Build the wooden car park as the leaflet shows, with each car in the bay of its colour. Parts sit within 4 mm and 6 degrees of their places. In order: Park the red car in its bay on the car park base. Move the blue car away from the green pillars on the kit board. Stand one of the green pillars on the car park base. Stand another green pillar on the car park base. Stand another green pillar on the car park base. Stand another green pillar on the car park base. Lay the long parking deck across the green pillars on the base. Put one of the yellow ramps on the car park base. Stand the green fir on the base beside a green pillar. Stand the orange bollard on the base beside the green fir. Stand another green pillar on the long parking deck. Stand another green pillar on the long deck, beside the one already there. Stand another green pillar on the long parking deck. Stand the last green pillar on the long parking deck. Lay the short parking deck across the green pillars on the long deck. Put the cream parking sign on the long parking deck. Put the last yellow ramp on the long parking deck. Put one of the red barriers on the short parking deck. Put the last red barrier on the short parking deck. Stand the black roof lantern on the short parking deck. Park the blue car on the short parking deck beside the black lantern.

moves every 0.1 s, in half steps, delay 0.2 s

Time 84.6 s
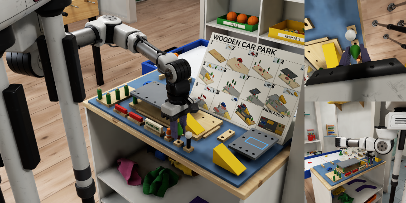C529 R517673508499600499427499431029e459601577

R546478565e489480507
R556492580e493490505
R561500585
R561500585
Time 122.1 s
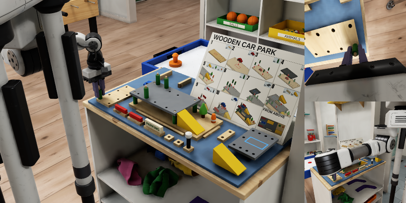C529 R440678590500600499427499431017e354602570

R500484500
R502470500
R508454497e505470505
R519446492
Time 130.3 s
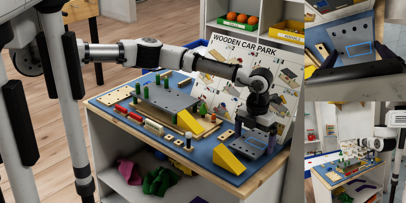C529 R577680498500600500569500427110e495609531

R500500500500500500490
R500496500500500500490
R500482500500500500490
R498462500e501474510
R491442507
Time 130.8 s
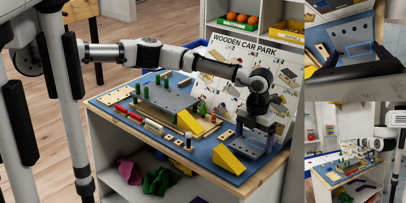C529 R577680498500600500569500427099e495609531

R480432521
R459446543
R437466562e455480592
R425480576
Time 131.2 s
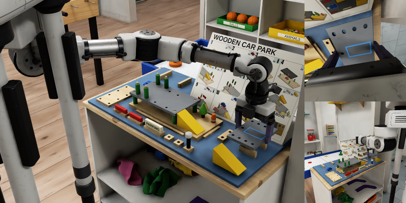C529 R575670499500600500569500427099e493603536

R421482580
R421482578
R421482578e425488582
R421484580
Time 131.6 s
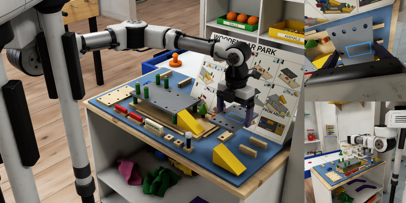C529 R561664514500600500569500427099e481600557

R421484580
R421484578
R421482578e412486557
R421482580
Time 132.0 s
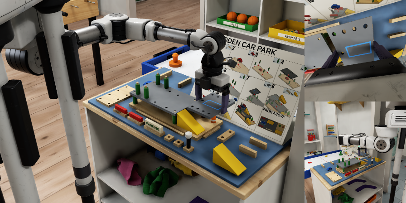C529 R544660530500600499569500427099e465599573

R421482580
R421484578
R421484578e407488531
R423482578e408482525
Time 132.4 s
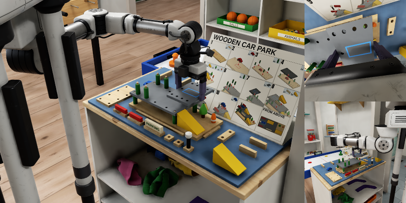C529 R528656546500600499569499427099e445597584

R423482578
R423482578
R423482578
R428488571e416492504
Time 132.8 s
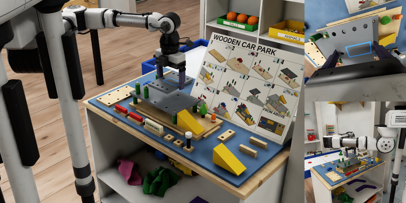C529 R511653562500600499568499427099e425595589

R437498562e430492501
R460514539
R480528519
R495522507
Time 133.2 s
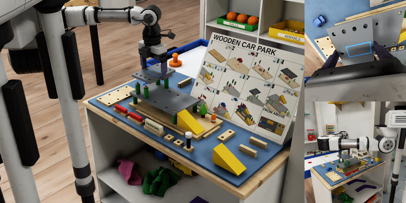C529 R498650576500600499569499427099e407593590

R500508502
hold
hold
hold
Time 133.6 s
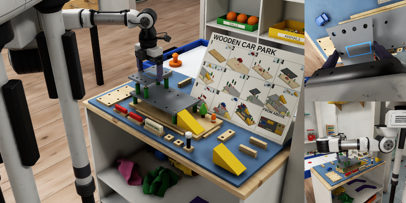C529 R494654580500600499569500427099e404596590

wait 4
R500502498
R500506498502500500500
R500510500
R500512502
R500512500
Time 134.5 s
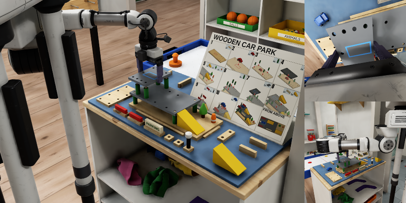C529 R494655579500600500569500427099e404596590

R500512500
R500512500
R500508500
hold
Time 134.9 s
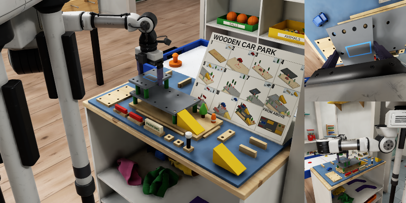C529 R494658580500600500569500427099e404597590

hold
R500500500500500500511
hold
hold
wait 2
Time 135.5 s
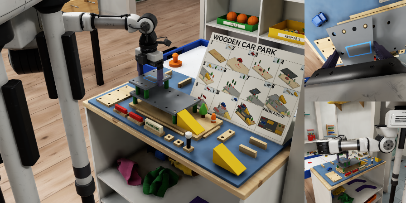C529 R494659580500600499569500427100e404598590

hold
R500496500
R500486500500504500500
R500472500500510500500
R500460500500522500500
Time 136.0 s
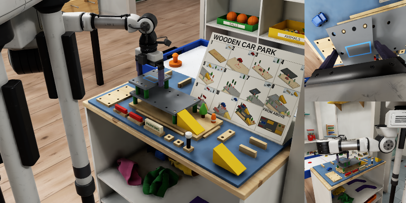C529 R494658580500600500569500427110e404598590

R500454496500532500460e504472502
R501454488500538500460
R501464478500540500460
R502484466500538500500
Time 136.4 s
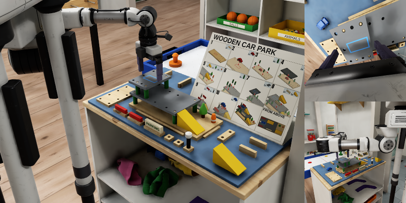C529 R494651579500600500557500418110e404594590

R503500455500538502460
R502510451500538502460e514502502
R502514451500538500463e512504501
R502516451500538500500e516506500
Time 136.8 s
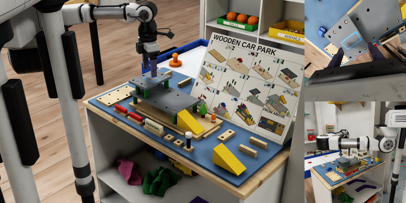C529 R494646574500600500535500406075e406592590

R502518449498540500500e516510502
R504514449498540500500e518506502
R504514451500538500500
R502516451500538500500
